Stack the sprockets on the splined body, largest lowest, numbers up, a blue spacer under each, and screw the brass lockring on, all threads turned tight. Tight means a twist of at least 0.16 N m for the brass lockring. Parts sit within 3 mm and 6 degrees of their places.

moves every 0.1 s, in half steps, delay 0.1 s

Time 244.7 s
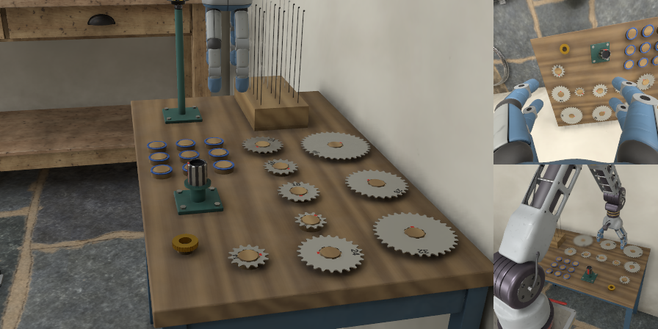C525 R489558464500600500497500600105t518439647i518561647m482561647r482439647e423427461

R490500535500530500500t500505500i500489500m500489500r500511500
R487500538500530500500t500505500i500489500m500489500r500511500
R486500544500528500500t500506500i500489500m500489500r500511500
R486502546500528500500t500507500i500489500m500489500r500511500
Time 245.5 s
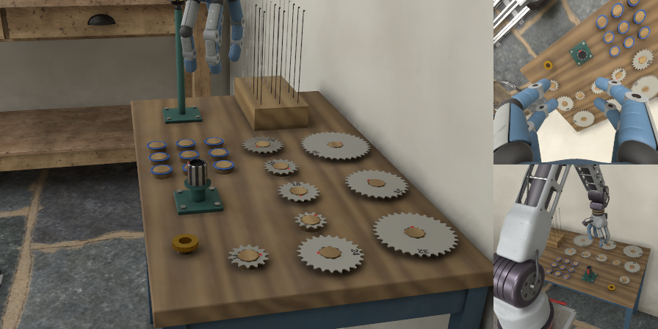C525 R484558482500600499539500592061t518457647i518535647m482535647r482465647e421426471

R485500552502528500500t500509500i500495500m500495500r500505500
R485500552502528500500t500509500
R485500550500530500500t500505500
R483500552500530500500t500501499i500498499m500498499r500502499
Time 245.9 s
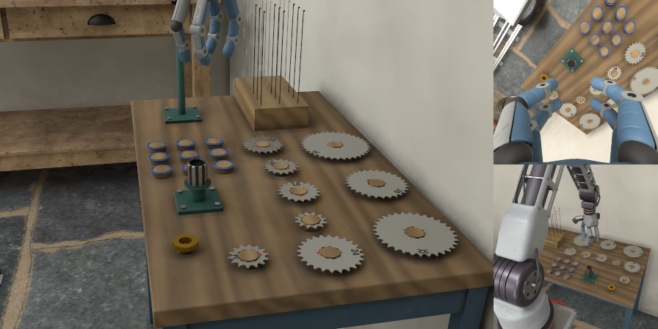C525 R481558493500600500557500582046t518468647i518530647m482530647r482470647e419425477

R483500552500530500500t500503500i500499500m500499500r500501500
R483502550500530500500t500503500
R485502550500528500500
R485502550502528500500
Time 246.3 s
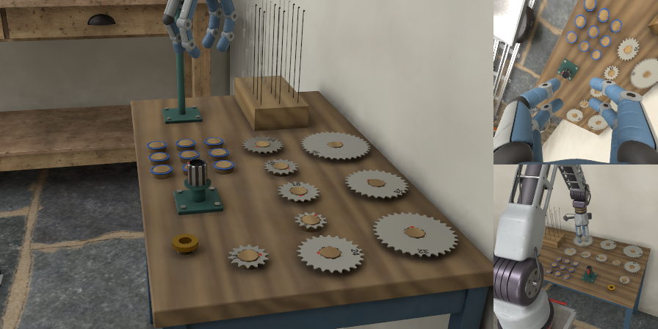C525 R477558503500600499573500568043t518470647i518529647m482529647r482471647e417425483

R486500548502530500500
R486500544500530500500
R487500540500530500500
R490502537500528500500
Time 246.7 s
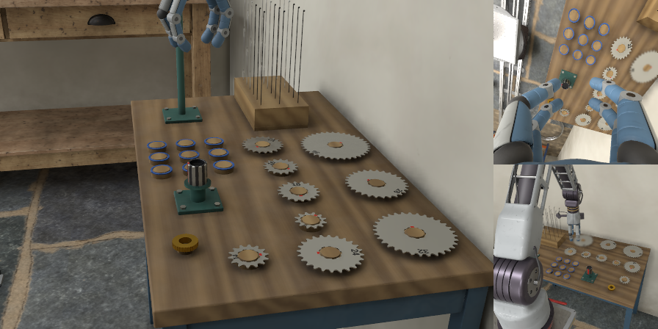C525 R475558512500600500584500554043t518471647i518529647m482529647r482471647e416426487

R491502531500528500500
R491500527500530500500
R492500521500530500500
R495500519500528500500
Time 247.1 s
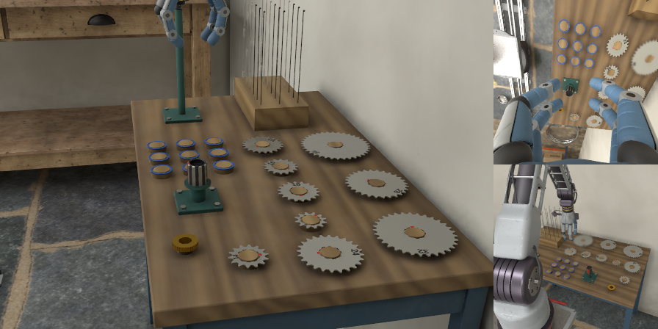C525 R473559518500600500595500533043t518471647i518529647m482529647r482471647e415426491

R495502515500524500500
R496500510502520500500
R499500504
R500500502500504500500
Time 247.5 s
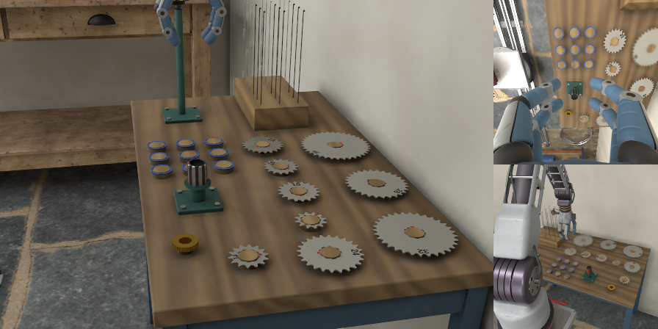C525 R472559520500600500598500519043t518471647i518529647m482529647r482471647e415426492

R500500500
hold
hold
hold
hold
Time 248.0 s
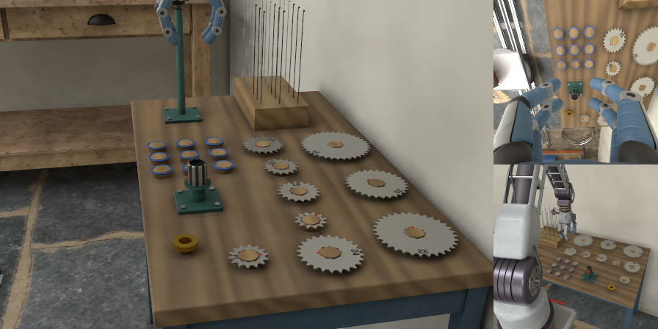C525 R472559520500600500598500519043t518471647i518529647m482529647r482471647e415426492

R502506500
R504514501e508510501
R506526501e514518502
R506536501e518524503
R502542502e517528505
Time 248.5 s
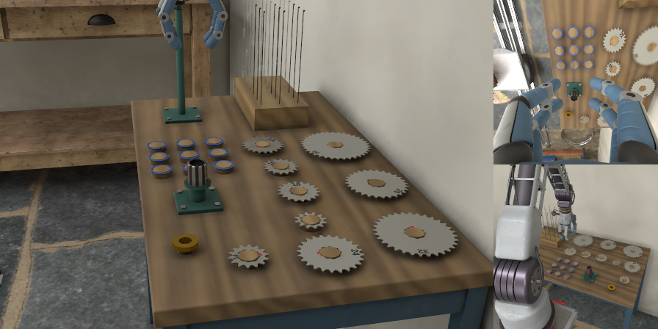C525 R473563521500600500598500519042t518471647i518529647m482529647r482471647e417430493

R502552502e521534508
R500558500e523538508
R498548500e519534505
R500546500e515532505
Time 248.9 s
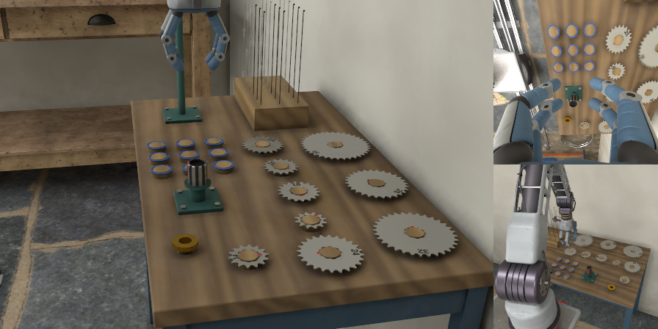C525 R473572521500600500598500519042t518471647i518529647m482529647r482471647e421435494

R500542500e513532504
R500542500e512532502
R498544500e514534502
R498544500e513534504
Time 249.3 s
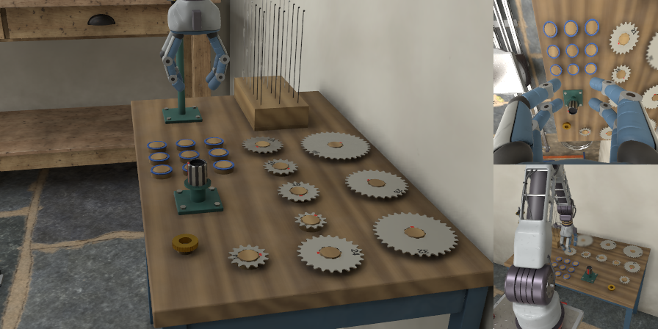C525 R473582521500600500598500519042t518471647i518529647m482529647r482471647e425444495

R498538500e510532502
R500538500e508532501
R500544500e510536502
R498546500e511538504
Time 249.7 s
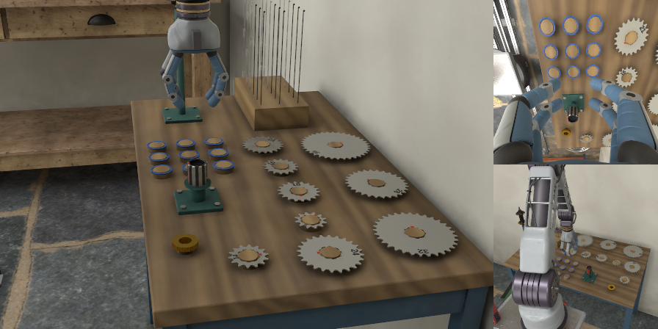C525 R473591521500600500598500519042t518471647i518529647m482529647r482471647e427451495

R498544500e510536502
R498542500e508536501
R498544500e508538501
R498546500e508540503
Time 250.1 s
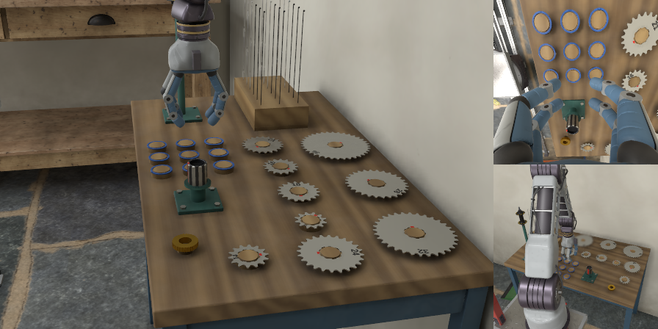C525 R473599521500600500598500519042t518471647i518529647m482529647r482471647e428457496

R500544500e508540501
R498544500e506540501
R498546500e506540501
R498544500e504540501
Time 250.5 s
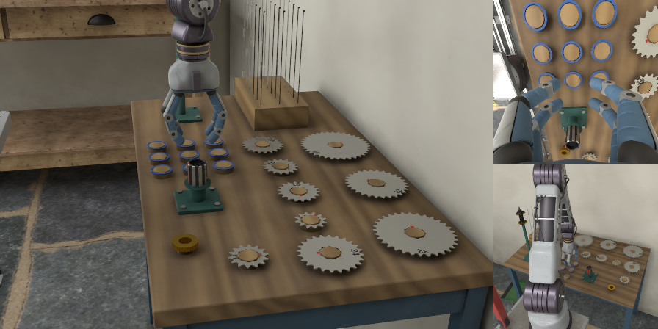C525 R472609521500600500598500519042t518471647i518529647m482529647r482471647e430467496

R498536500e498536498
R498524500e496526497
R498514500e498514498
hold
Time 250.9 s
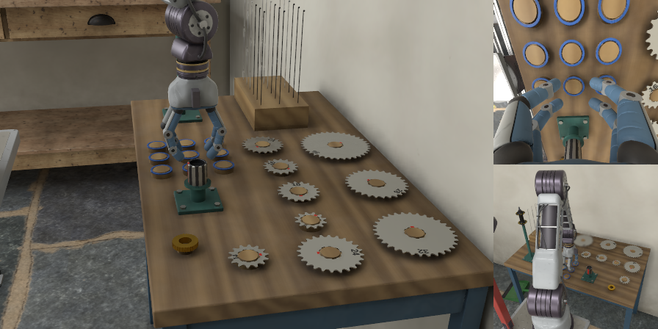C525 R472616521500600500598500519042t518471647i518529647m482529647r482471647e430472496

hold
hold
R500518498
R499532496
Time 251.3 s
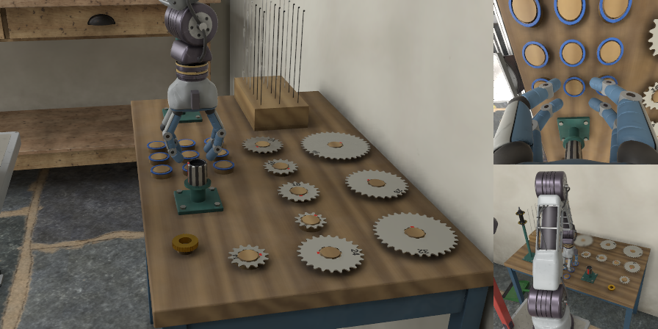C525 R472617521500600500598500519042t518471647i518529647m482529647r482471647e430473496

R499538494
R499530496
R500520498
R500508500
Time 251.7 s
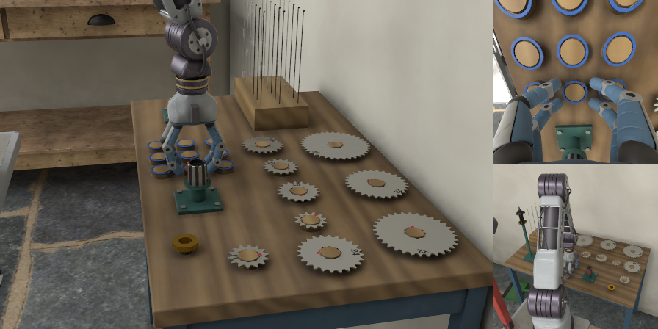C525 R472623520500600500598500519042t518471647i518529647m482529647r482471647e434476498

hold
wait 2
Rt500504500i500496500m500496500r500504500
Rt500507500i500492500m500492500r500508500
Rt500510500i500494500m500494500r500506500
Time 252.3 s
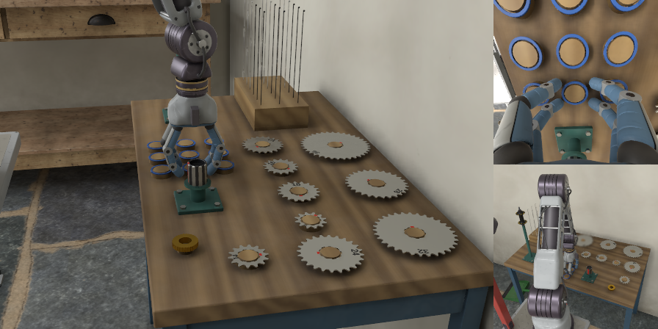C525 R472623520500600500598500519038t518473647i518527647m482527647r482473647e434477498

Rt500506500i500494500m500494500r500506500
Rt500501499i500498499m500498499r500502499
Rt500503498i500494498m500494498r500506498
Ri500495498m500495498r500505498
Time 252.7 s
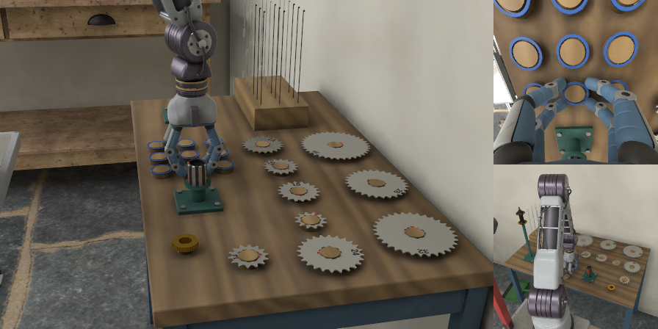C525 R472623520500600500598500519027t518478646i518521647m482521646r482479646e434477498

Rt500504499i500495499
hold
hold
R500488500
R500474498502500500500
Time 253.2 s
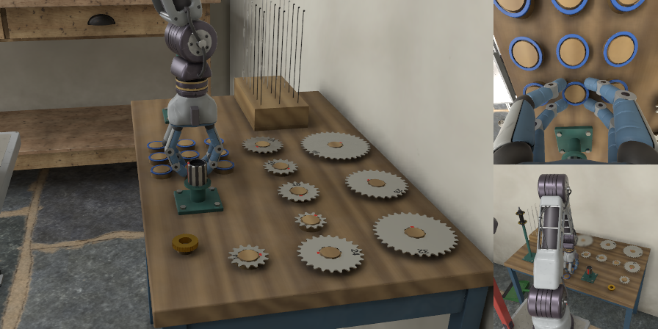C525 R472623520500600500598500519026t519479646i518521647m482520646r482479646e434476498

R502462486
R505456468504500501500
R509450445504500503500
R513446423506500503500
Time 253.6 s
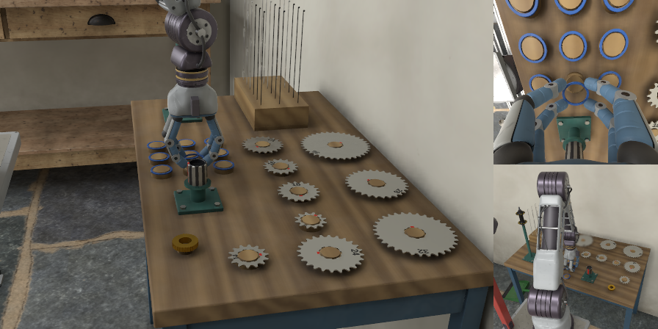C525 R472615515500600502598500519026t519479646i518521647m482520646r482479646e429470491

R515442409506500503500
R514442405506500501500
R512450415506500503500
R510464429504500503500
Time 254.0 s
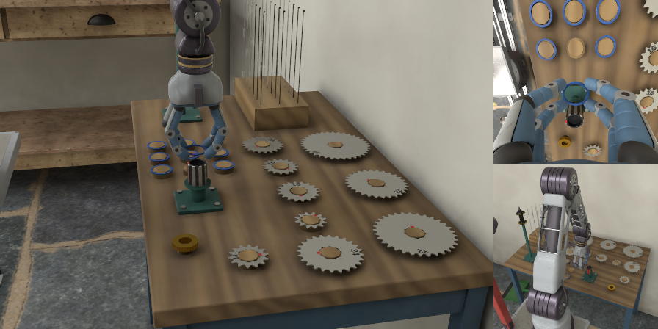C525 R475604497498600506598501519026t519479646i518521647m482520646r482479646e423464477

R508488453504500503500
R504508474
R504512490
R501506496500500500500
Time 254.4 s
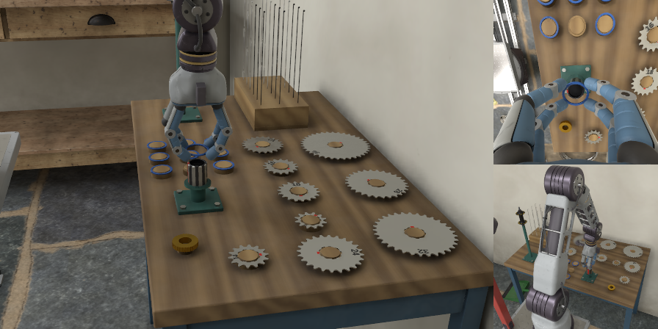C525 R476602489497600509598502519026t519479646i518521647m482520646r482479646e423464473

hold
hold
hold
R500514500
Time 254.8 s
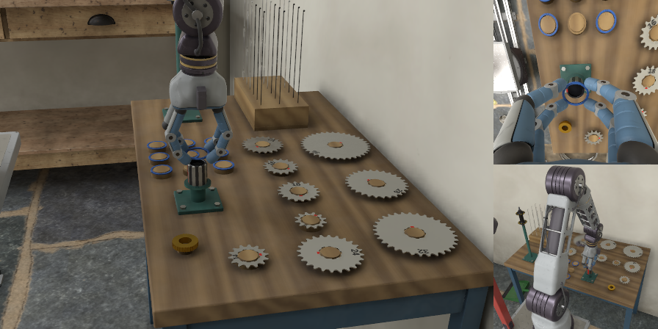C525 R476602489497600509598502519026t519479646i518521647m482520646r482479646e423464473

R498526498500500498500
R499524496
R498512498
hold
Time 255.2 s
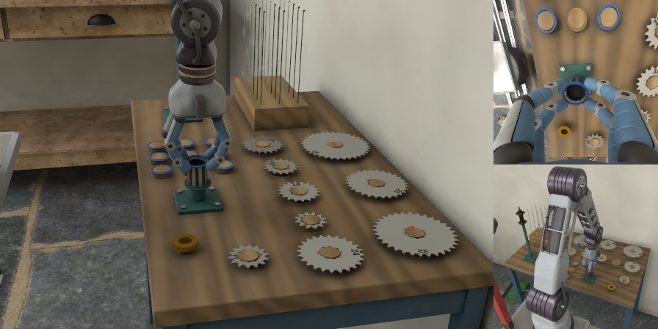C525 R476606488498600509598501519026t519479646i518521647m482520646r482479646e426465473

R502504500
R500502502
hold
R499500504498500500500
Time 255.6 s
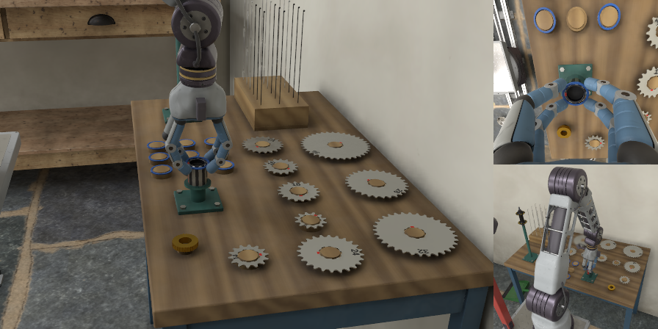C525 R476607488497600509598501519026t519479646i518521647m482520646r482479646e426466473

R502502502494500499500
R502502502490500498500
R500502500490500498500
hold
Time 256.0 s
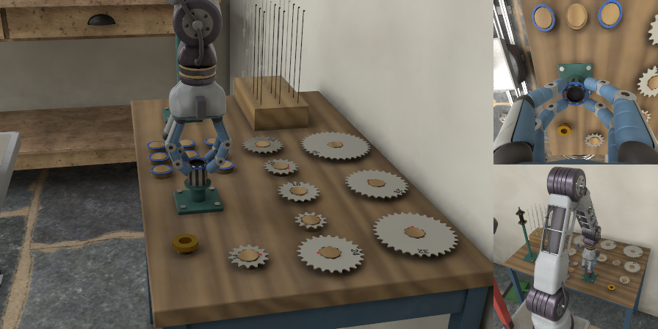C525 R476607489498600504598501519026t519479646i518521647m482520646r482479646e426466475

hold
hold
Ri500495498
hold
hold
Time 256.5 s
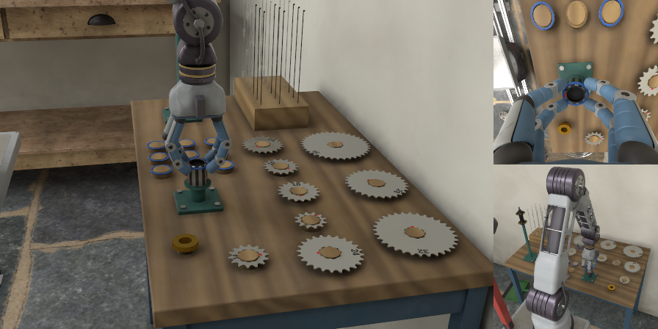C525 R476607488498600503598501519025t519479646i518521646m482520646r482479646e426466475

hold
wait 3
R500514500498500500500
R500526500
R500534500498500502500
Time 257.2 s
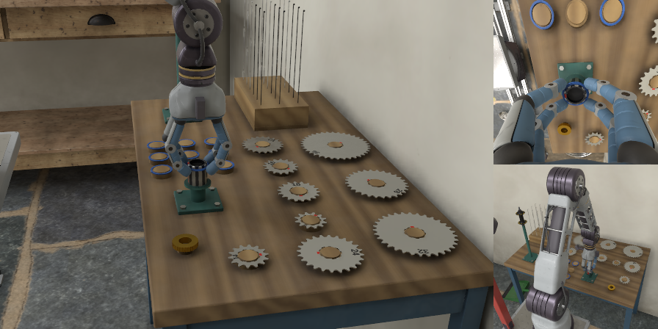C525 R476610488498600502598501519025t519479646i518521646m482520646r482479646e428467476

R500528500
R500520500
hold
hold
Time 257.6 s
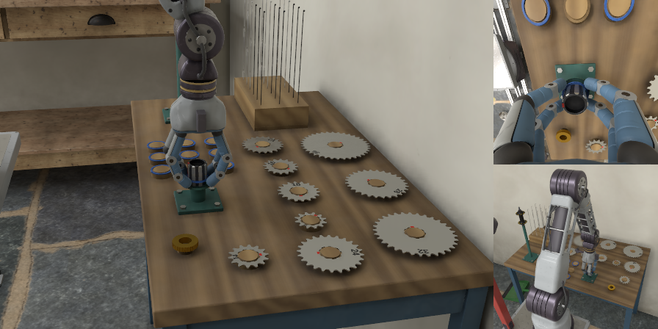C525 R476614488498600502598502519025t519479646i518521646m482520646r482479646e432469477

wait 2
Rt500499501i500499500m500501501r500500501
Rt500479504i500521504m500519503r500481503
Rt500449498i500553499m500554498r500447498
Rt500431484i500565490m500565490r500435490
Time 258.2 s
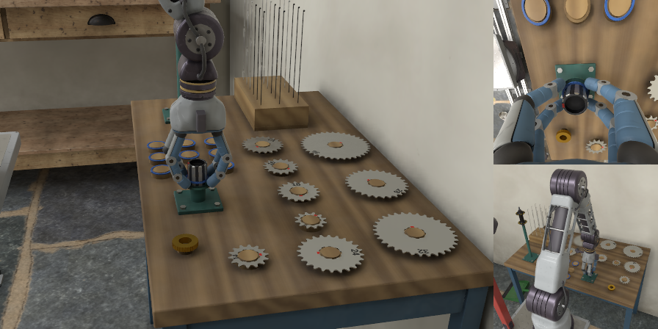C525 R476614488498600502598502519049t519466650i518531649m482531649r482469649e432469477

Rt500450482i500558480m500559480r500441480
Rt500470483m500535482r500465482
Rt500487491i500518488m500518488r500482488
Rt500490492i500508494
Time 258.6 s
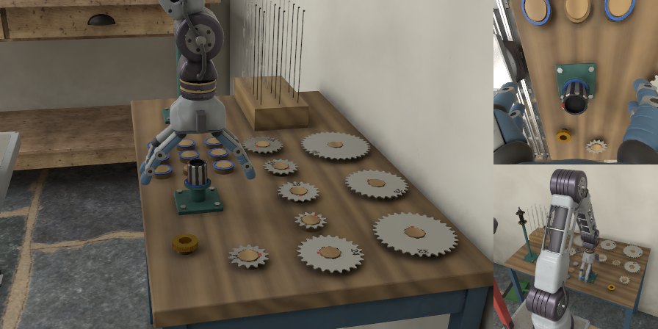C525 R476614488498600502598502519126t519409635i518594634m482595634r482405634e432469477

hold
hold
hold
R516500515500518500500t500503502i500496502m500496502r500504502
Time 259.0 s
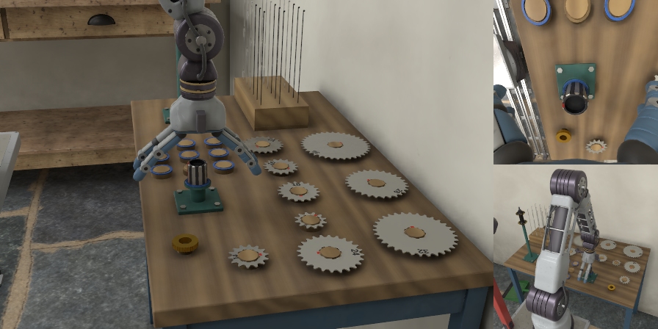C525 R476614488498600502598502519126t519399627i518602629m482601630r482398629e432469477

R533502530500538500500t500507506i500492505m500492505r500508505
R554504550498558500500t500510508i500489506m500489506r500511506
R570504563498570498500t500506505i500494503m500494503r500506503
R585506575498576498500t500505504i500495503m500495503r500505503
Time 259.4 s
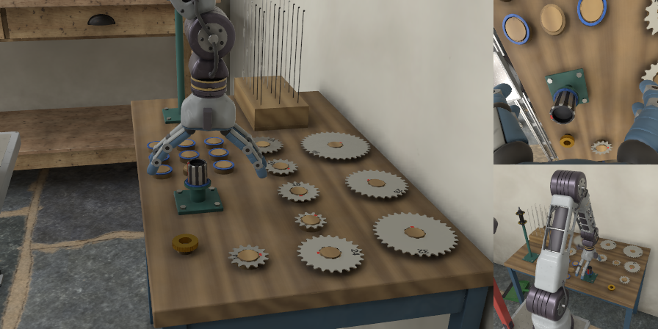C525 R482614494498600502600502496126t519406633i518594633m482593634r482406633e435471480

R591508583500578498500t500504504i500495504m500497503r500504504
R597508587500578500500t500502501i500496502m500497501r500504502
R597508587500578500500t500512506i500482509m500482509r500519509
R597506587500578500500t500502501i500499501m500499501r500501501
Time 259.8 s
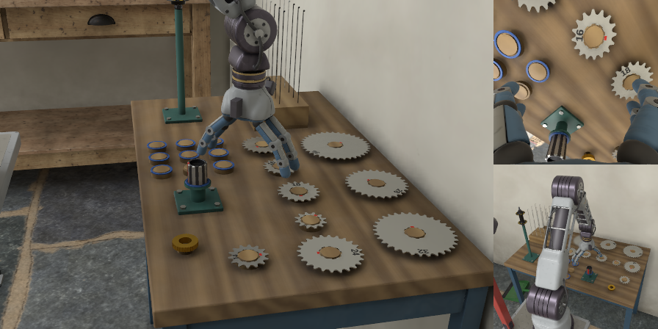C525 R503615512499600501579501439126t519412637i518587638m482587638r482413638e446484491

R595506587500578498500t500506504i500493504m500493504r500508505
R595506587498578498500t500496498i500507497m500507497r500493497
R595508585498578498500
R597508586500578500500m500506497
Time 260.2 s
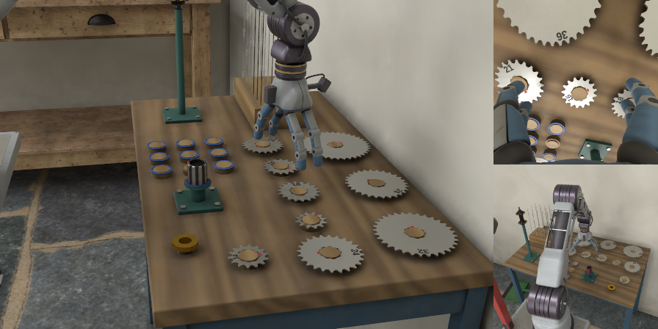C525 R520616528500600501542501409126t519417641i518582641m482581641r482419642e453494498

R593508583500578500500r500497498
R583508575500576498500
R568506564500574498500
R549506543500566498500
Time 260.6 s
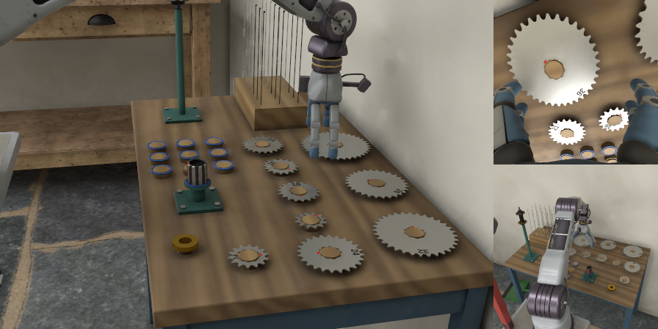C525 R540618546500600500482500402126t519413638i518587639m482587639r482413638e464520508

R532510526500552498500
R514506513500530498500
hold
hold
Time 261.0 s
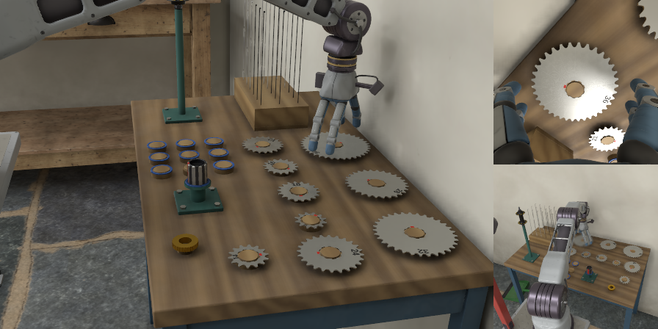C525 R546620551500600500453500412126t519413638i518587639m482587638r482413638e466528510

hold
hold
R500510500
R500522500
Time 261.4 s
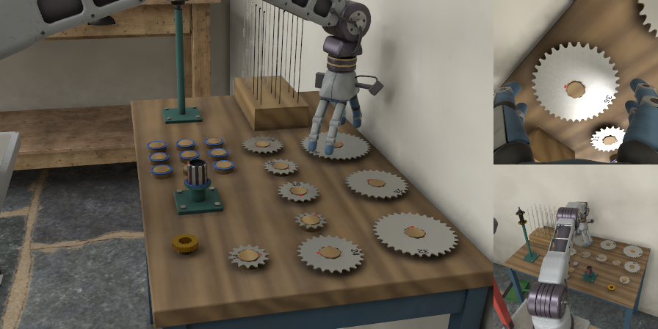C525 R546620551500600500453500412126t519413638i518587639m482587638r482413638e466528510

R500528500
R500522500
R500514500
hold
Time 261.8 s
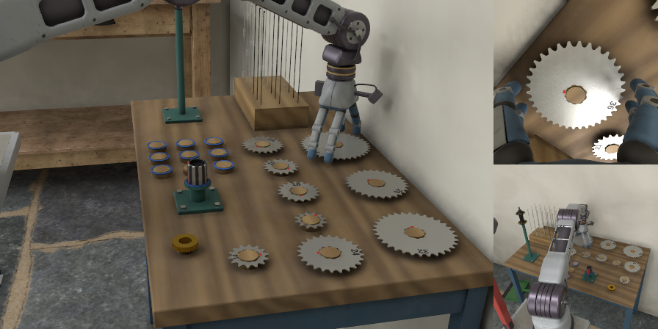C525 R546625551500600500453500412126t519413638i518587639m482587638r482413638e466530511

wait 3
Rt500503502i500496502m500496502r500503502
Rt500506505i500493505m500493505r500507505
Rt500509506i500490506m500490506r500510506
Rt500511506i500489506m500489506r500511506
